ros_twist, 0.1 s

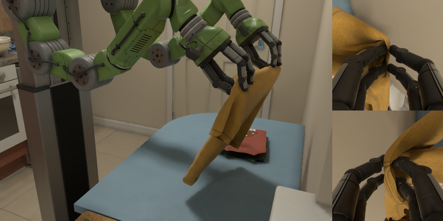R 718 -128 385, 69 17 -70, -71 0 -70, 0, tips 19 -5 148, 18 8 149, -18 6 148, -18 -10 148. L 719 114 386, 69 -17 -70, 71 0 70, 0, tips 18 9 147, 18 -7 148, -18 -6 147, -18 5 148. Base. Camera 930 -765 574, -51 78 -36, 84 55 0

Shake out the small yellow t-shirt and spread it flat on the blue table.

right_twist: {linear: {x: -0.040, y: -0.001, z: -0.101}, angular: {x: -0.09, y: 0.07, z: -0.03}}
right_gripper: {position: 0.000}
right_thumb: {thumb_x: 0.000, thumb_y: 0.000, thumb_z: 0.000}
right_index: {index_x: 0.000, index_y: 0.000, index_z: 0.000}
right_middle: {middle_x: 0.000, middle_y: 0.000, middle_z: 0.000}
right_ring: {ring_x: 0.000, ring_y: 0.000, ring_z: 0.000}
left_twist: {linear: {x: -0.035, y: 0.004, z: -0.099}, angular: {x: 0.09, y: 0.07, z: 0.04}}
left_gripper: {position: 0.000}
left_thumb: {thumb_x: 0.000, thumb_y: 0.000, thumb_z: 0.000}
left_index: {index_x: 0.000, index_y: 0.000, index_z: 0.000}
left_middle: {middle_x: 0.000, middle_y: 0.000, middle_z: 0.000}
left_ring: {ring_x: 0.000, ring_y: 0.000, ring_z: 0.000}
cmd_vel: {linear: {x: 0.000, y: 0.000}, angular: {z: 0.00}}
